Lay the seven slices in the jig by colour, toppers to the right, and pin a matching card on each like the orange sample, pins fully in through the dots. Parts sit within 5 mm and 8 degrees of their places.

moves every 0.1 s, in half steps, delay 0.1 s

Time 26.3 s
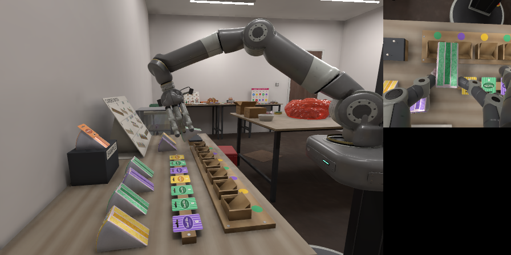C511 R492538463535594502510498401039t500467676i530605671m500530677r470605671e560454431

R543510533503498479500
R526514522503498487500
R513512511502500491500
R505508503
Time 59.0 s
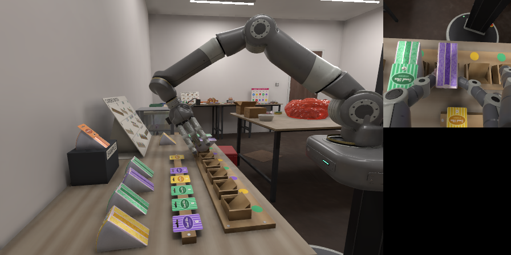C511 R506551451550586506511500401039t500467676i530606671m500529677r470605671e559452425

Rt500498500m500503500
Rt500496500m500504500
Rt500496500m500504500
Ri500502499m500503500r500502499
Ri500510493m500502500r500510494
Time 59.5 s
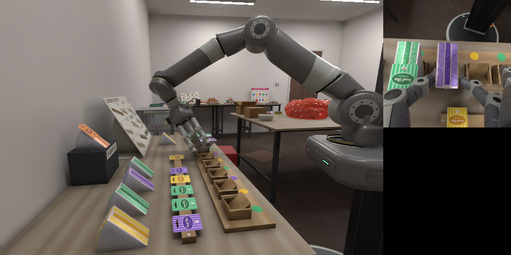C511 R506551451550586506511500401046t500464676i530606671m500533678r470606670e559452425

R500496500t500499500i500514490m500502500r500512492
R500474500500500502500t500499500i500513490r500513491
R496454507499500506500i500509493r500509493
R479448530498500515500i500506495r500506495
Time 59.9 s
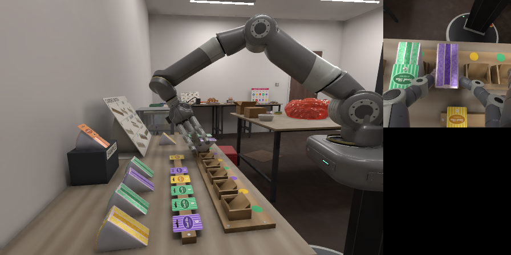C511 R506549451550587506511500401050t500462676i530618662m500536678r470618663e560451425

R460458555498500525500
R448474573497500530500r500501499
R443488580495498532500r500502498
R440500583496498534500i500501499
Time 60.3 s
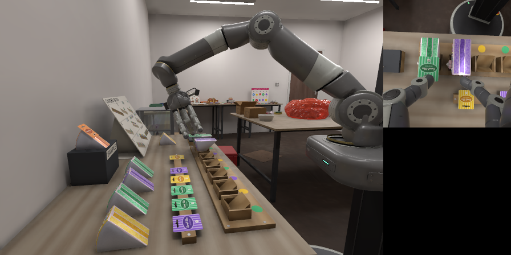C511 R497540461535594504511500401050t500462676i530624658m500536678r470623659e564449429

R440506583496500534500
R439508581496500534500
R440510583496500534500i500502498r500503497
R440512583496500536500
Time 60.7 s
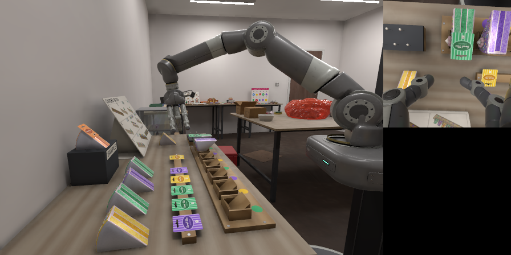C511 R484540479512599501512500401050t500462676i530623658m500536678r470623659e564454439

R442512582496500536500
R445514577498500533500
R449514570497500530500
R459514551497500523500
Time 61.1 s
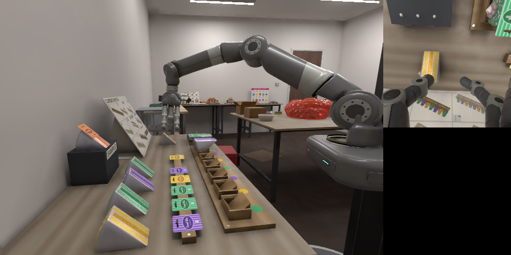C511 R470543497488599498512500401051t500462676i530623659m500536678r470622659e564462450

R474512535500500516500
R486508518501500512500
R494506510
hold
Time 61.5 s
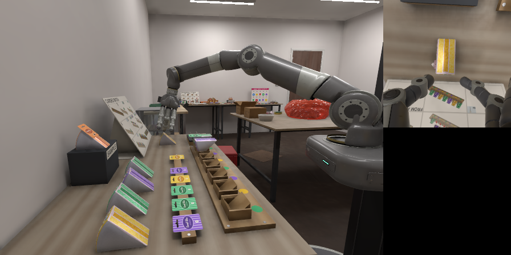C511 R464545505475597497512500401051t500462676i530623659m500536678r470622659e564468456

R498502499
hold
hold
R498514500t500499500m500501500
